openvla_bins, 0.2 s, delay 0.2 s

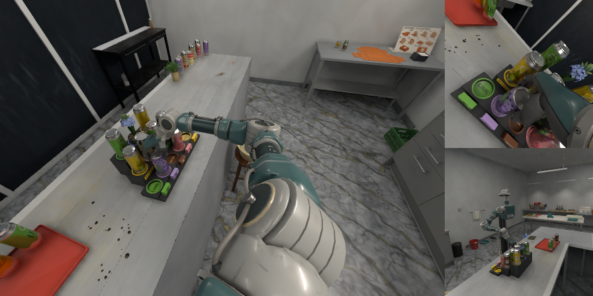R -282 41 748, 1 67 74, -100 -1 3, 49, tips 14 16 124, 24 80 125, 6 80 125, -11 42 56, -22 42 51. Base. Head -60 47. Camera 713, 0 -68 -74

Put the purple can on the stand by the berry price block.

128 128 128 128 128 128 98 127 115 130 129 135 129 128 135 129 128 128 128 128 128 128 128 128 128 128 128
